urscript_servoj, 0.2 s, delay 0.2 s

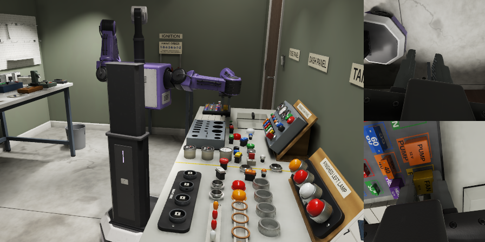R joints 147 95 34 115 -57 -113 48, 406 -436 60, 0 -1 -100, 20 -98 1, 27. L joints 168 2 -26 123 18 -53 75, 383 395 131, 0 0 -100, 100 0 0, 28. Torso joints 711. Base. Camera -1445 -837 520, 89 34 -29, 36 -93 1
servoj([2.5627, 1.6561, 0.5917, 2.0120, -0.9912, -1.9686, 0.8366]) # right
rq_move(182) # right
servoj([2.9328, 0.0409, -0.4492, 2.1442, 0.3176, -0.9236, 1.3153]) # left
rq_move(178) # left
set_torso([0.711])
set_base([0.000, 0.000, 0.0000])

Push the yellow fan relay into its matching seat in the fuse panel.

servoj([2.5412, 1.6433, 0.5450, 1.9957, -1.0477, -1.8767, 0.7851]) # right
rq_move(255) # right
servoj([2.9267, 0.0367, -0.4419, 2.1365, 0.3219, -0.9303, 1.3241]) # left
set_torso([0.710])
set_base([0.000, 0.000, 0.0004])
